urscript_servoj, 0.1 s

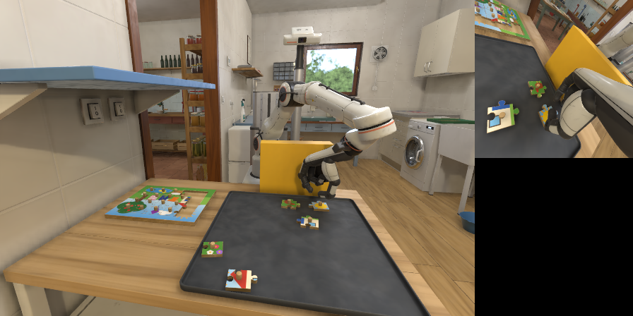R joints -29 38 68 -69 147 107, 544 201 50, -3 -4 -100, -74 -67 5, 10, tips 24 44 155, 25 89 157, 9 62 105, -14 57 94, -30 55 85. Torso joints 360. Base. Camera 1303 81 377, -95 -18 -26, -19 98 -1
servoj([-0.5005, 0.6707, 1.1828, -1.2050, 2.5692, 1.8662])
rq_move(237)
set_thumb([0.024, 0.044, 0.155])
set_index([0.025, 0.089, 0.157])
set_middle([0.009, 0.062, 0.105])
set_ring([-0.014, 0.057, 0.094])
set_little([-0.030, 0.055, 0.085])
set_torso([0.360])
set_base([0.000, 0.000, 0.0000])

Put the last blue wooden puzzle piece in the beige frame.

servoj([-0.5170, 0.6989, 1.1543, -1.1828, 2.5815, 1.8895])
set_index([0.025, 0.089, 0.156])
set_middle([0.009, 0.061, 0.105])
set_little([-0.030, 0.055, 0.084])
set_base([0.000, 0.000, -0.0001])
